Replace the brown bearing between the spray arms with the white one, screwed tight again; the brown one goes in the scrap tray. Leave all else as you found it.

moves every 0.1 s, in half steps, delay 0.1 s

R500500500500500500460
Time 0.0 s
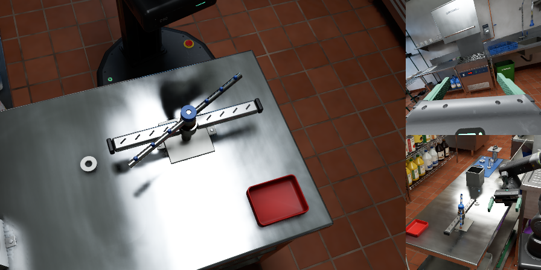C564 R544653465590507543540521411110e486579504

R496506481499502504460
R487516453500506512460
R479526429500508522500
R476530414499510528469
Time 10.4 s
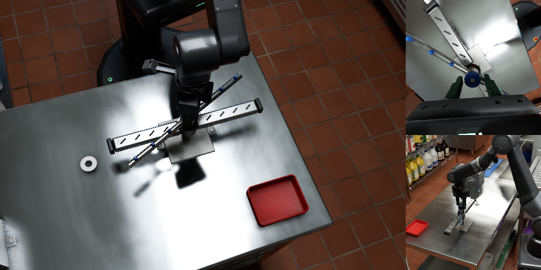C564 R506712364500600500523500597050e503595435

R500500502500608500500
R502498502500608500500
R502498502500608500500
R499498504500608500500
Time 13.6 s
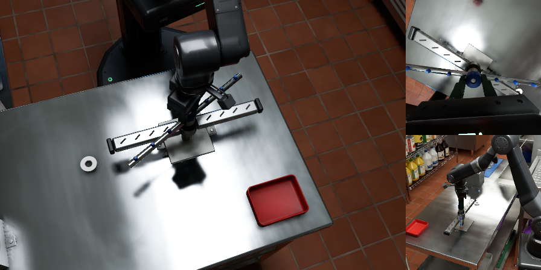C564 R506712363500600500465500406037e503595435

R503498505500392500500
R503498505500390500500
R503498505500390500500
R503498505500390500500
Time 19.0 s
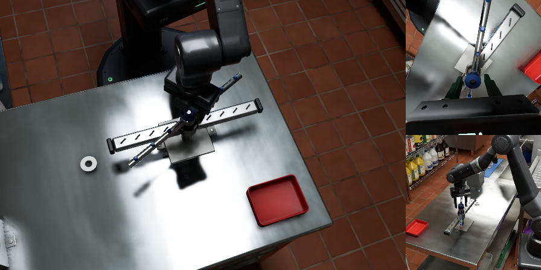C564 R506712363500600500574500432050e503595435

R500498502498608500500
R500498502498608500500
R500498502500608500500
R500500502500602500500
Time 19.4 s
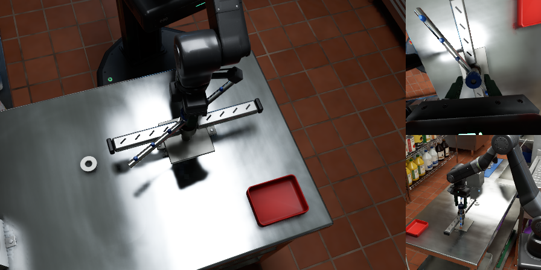C564 R506712363500600500499500400050e503595435

R500500502500562500500
R499498504500520500500
hold
R500498502498500500460
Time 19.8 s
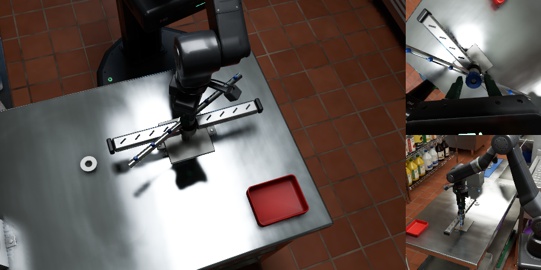C564 R506712363500600500472500404050e503595435

R500498502498500500460
R502498502500500500460
R502498502500500500462
hold
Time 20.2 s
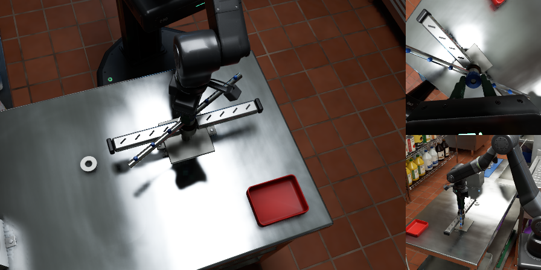C564 R506712363500600500471500404035e503595435

hold
hold
hold
hold
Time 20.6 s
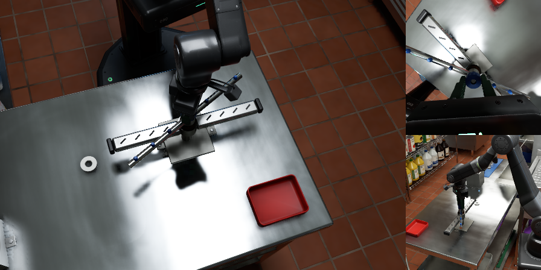C564 R506712363500600500471500404034e503595435

R499498504500454500500
R499498504500406500500
R499498504500392500500
R500498502500392500500
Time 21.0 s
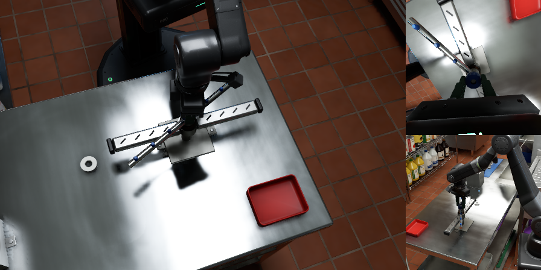C564 R506712363500600500527500404034e503595435

R500498502500392500500
R500498502500392500500
R500498502500392500500
R500498502500392500500
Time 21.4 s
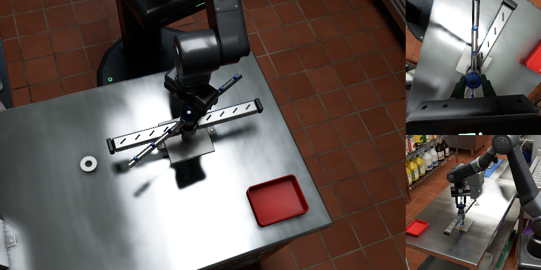C564 R506712363500600500589500455034e503595435

R502498500500392500500
R502496500500392500500
R502496500500390500500
R502496500500390500500
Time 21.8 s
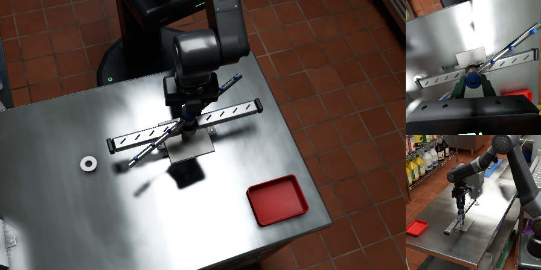C564 R506712363500600500593500536034e503595435

R502496500500392500500
R502496500500392500500
R504496503500392500500
R504496503500392500500
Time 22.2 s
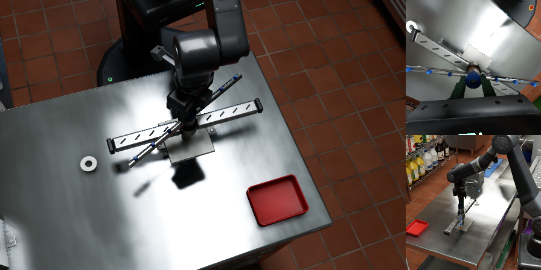C564 R505712363500600500536500593034e503595435

R504496503500392500500
R504496503500392500500
R504496503500390500500
R503494505500390500500
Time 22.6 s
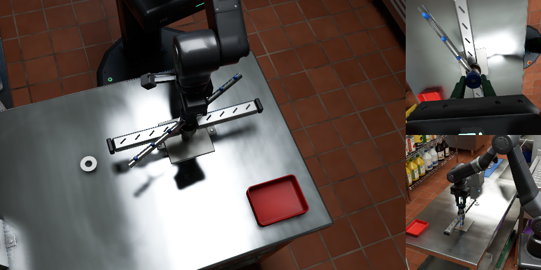C564 R505712363500600500465500594034e503595435

R503494505500392500500
R503494505500392500500
R503494505500392500500
R503494505500400500500
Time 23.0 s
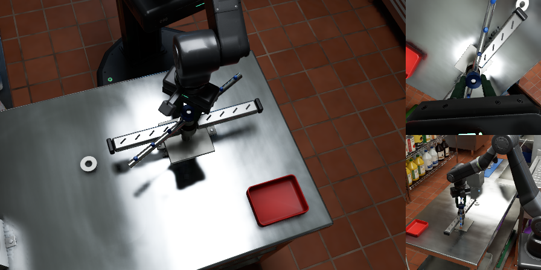C564 R506712363500600500407500537034e503595435

R503494505500438500500
R501494504500478500500
hold
hold
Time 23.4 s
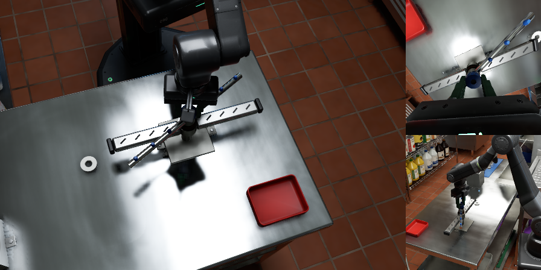C564 R506712363500600500400500499034e503595435

R501494506500500500516
hold
hold
hold
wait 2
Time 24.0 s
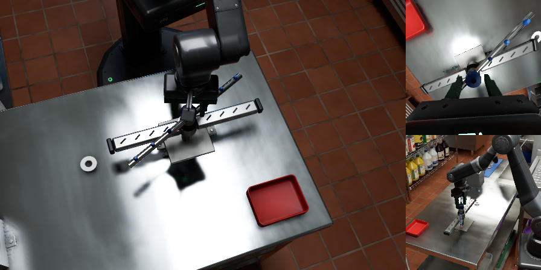C564 R506711363500600500400500499050e503594436

R502500500500508500500
R502500500500548500500
R500498502500588500500
R500498502500604500500
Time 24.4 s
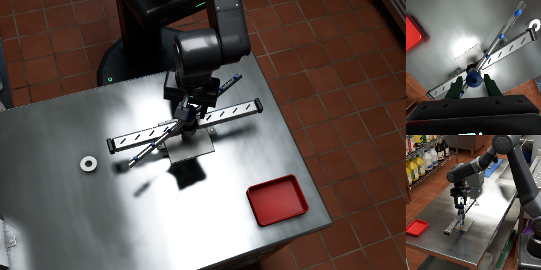C564 R506711363500600500406500534050e503595436

R500500502500608500500
R500500502500610500500
R500498502500608500500
R499498504500608500500
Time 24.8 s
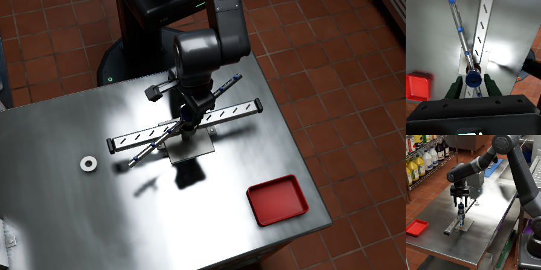C564 R506711363500600500462500592050e503595435

R499498504500608500500
R502500502500608500500
R502500502500608500500
R500498502500608500500
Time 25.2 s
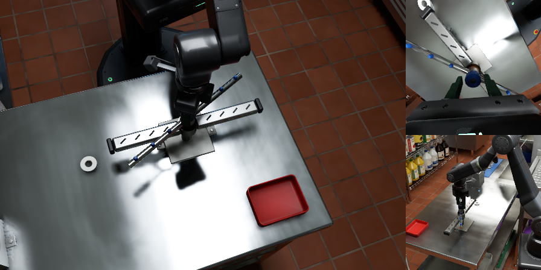C564 R506712363500600500543500590050e503595435

R500498502500608500500
R500498502500608500500
R500500502500608500500
R500500502500608500500
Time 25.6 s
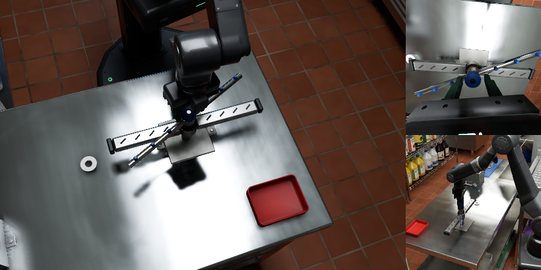C564 R506712363500600500592500539050e503595435

R500498502500608500500
R500498502500608500500
R499498504500608500500
R499500504500608500500
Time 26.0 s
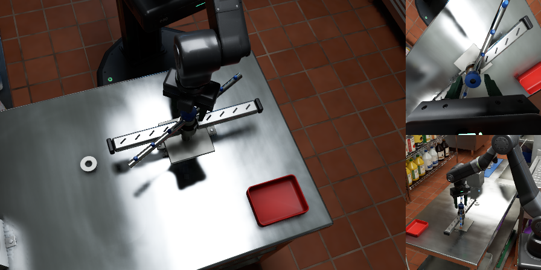C564 R506712363500600500586500449050e503595435

R502500502498608500500
R502500502498608500500
R500498502500608500500
R500498502500608500500
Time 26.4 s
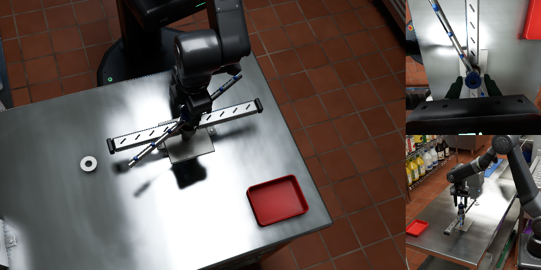C564 R506712363500600500520500402050e503595435

R500498502500602500500
R500498502500562500500
R500498502500520500500
hold
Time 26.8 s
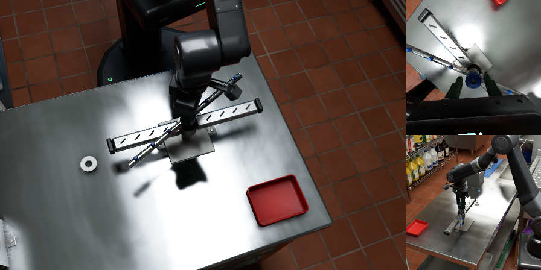C564 R506712363500600500472500404050e503595435

R500498502500500500460
R500498502498500500460
R500500502498500500460
R501500504500500500460
R502500502500500500490
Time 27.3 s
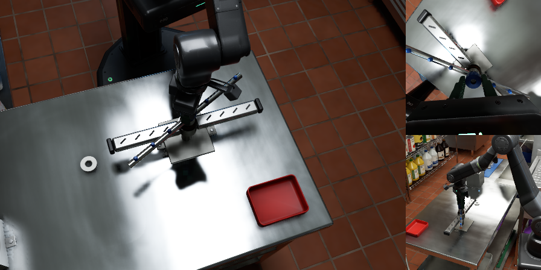C564 R506712363500600500471500404037e503595435

R502500502500500500490
R500500502500500500490
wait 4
R502498502500454500500
R502498502500406500500
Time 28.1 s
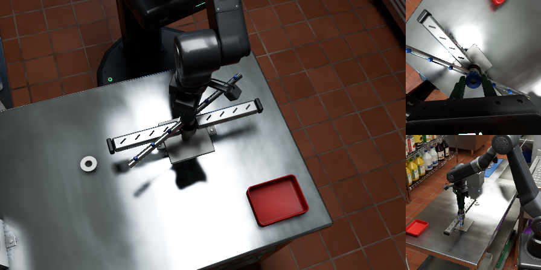C564 R506712363500600500476500403037e503595435

R502498502500392500500
R500498502500392500500
R500498502500392500500
R500498502500392500500
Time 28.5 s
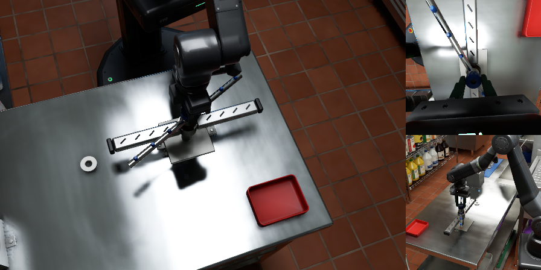C564 R506712363500600500546500411037e503595435

R502498502500392500500
R502498500500392500500
R502496500500390500500
R502496500500390500500
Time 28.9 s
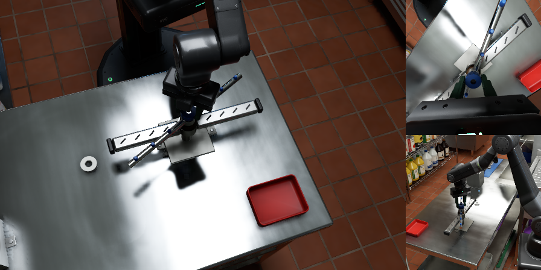C564 R506712363500600500599500484037e503595435

R502496500500392500500
R502496500500392500500
R502496500500392500500
R504496501500392500500
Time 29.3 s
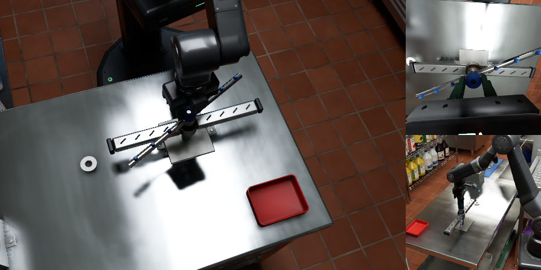C564 R506712363500600500578500563037e503595435

R504496501500392500500
R504496501500392500500
R504496503500392500500
R504496503500390498500
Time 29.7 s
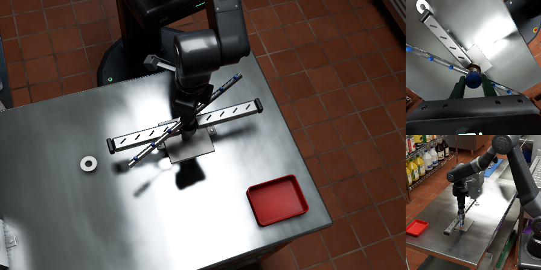C564 R505712363500600500516500599037e503595435

R504494503500390498500
R504494503500392500500
R504494503500392500500
R504494503500392498500
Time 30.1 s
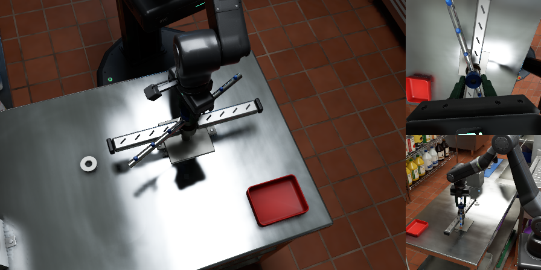C564 R506711363500600500430500571037e503595435

R503494505500392498500
R503494505500398500500
R503494505500438500500
R503494505500480500500
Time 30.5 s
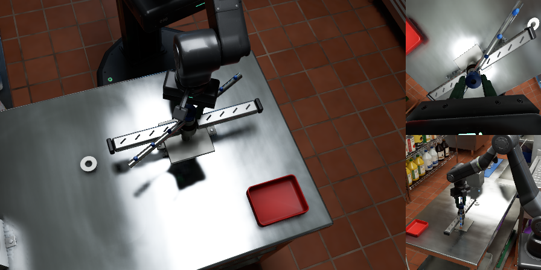C564 R506711363500600500400500503037e503595436

hold
hold
R501494504500500500514
hold
hold
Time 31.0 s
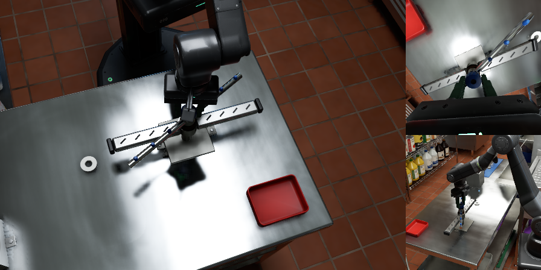C564 R506711363500600500400500499037e503595436

hold
R502498502
hold
R500500502500526500500
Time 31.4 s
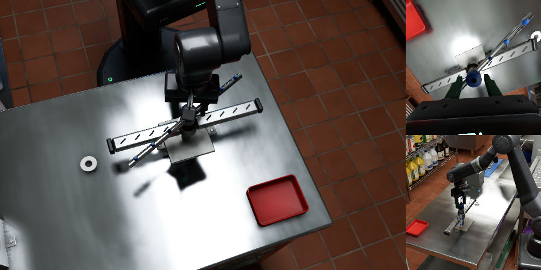C564 R506711363500600500400500499051e503595436

R500498502500570500500
R500498502500598500500
R500500502500606500500
R500500502500608500500
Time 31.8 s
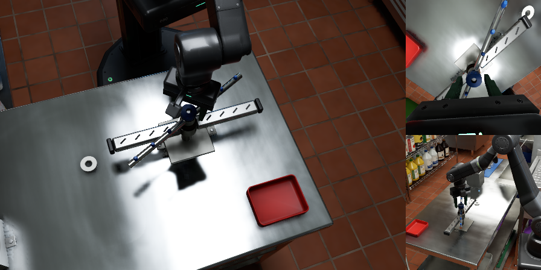C564 R506711363500600500415500552051e503595435

R499498504500608500500
R499498504500608500500
R500498502500608500500
R500500502500610500500
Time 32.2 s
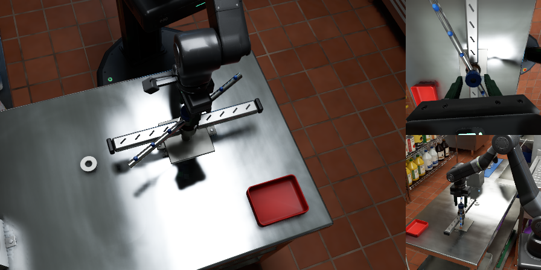C564 R506711363500600500481500598051e503595435

R502500502500610500500
R502498502500608500500
R500498502500608500500
R500498502500608500500
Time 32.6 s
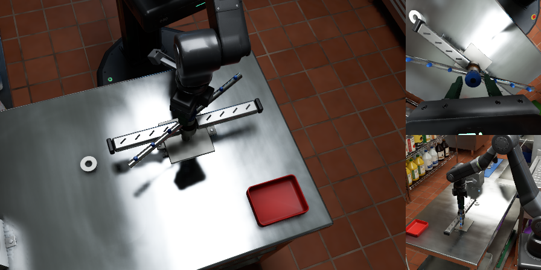C564 R506711363500600500552500585051e503595435

R500500502500608500500
R500500502500608502500
R499498504500608502500
R501498504498608500500
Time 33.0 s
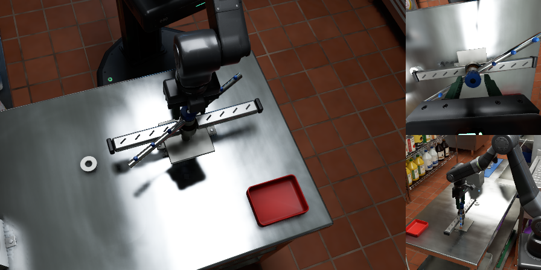C564 R506711363500600500600500508051e503595435

R500498502498608500500
R500500502500608500500
R500500502500608500500
R500498502500608500500
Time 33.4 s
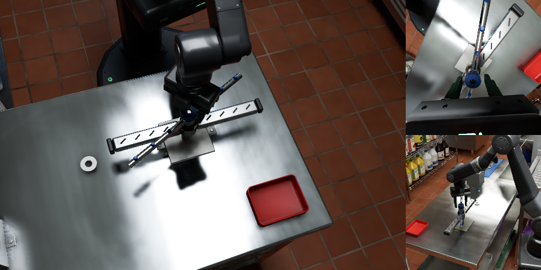C564 R506712363500600500573500432051e503595435

R500498502498608500500
R500500502498608500500
R500498502500608500500
R500498502500584500500
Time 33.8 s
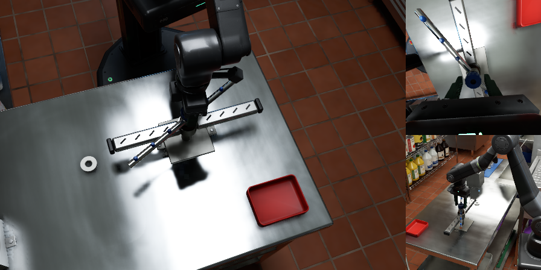C564 R506712363500600500499500400051e503595435

R500500502500538500500
R501498504500508500500
hold
R500498502498500500460
